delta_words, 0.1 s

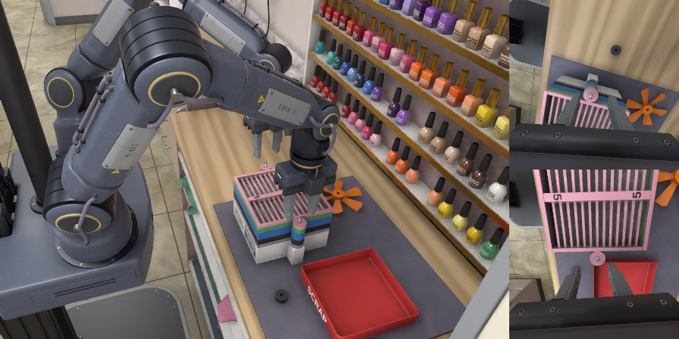R 112 586 627, -1 100 0, 92 1 40, 43. L 48 583 838, -1 100 0, 86 0 51, 43. Base. Camera 755, 2 61 79, 100 -3 0

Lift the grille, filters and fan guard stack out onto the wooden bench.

R right 3 down 10 away 8 cw 4 L left 1 down 12 near 9 cw 11 B500500500
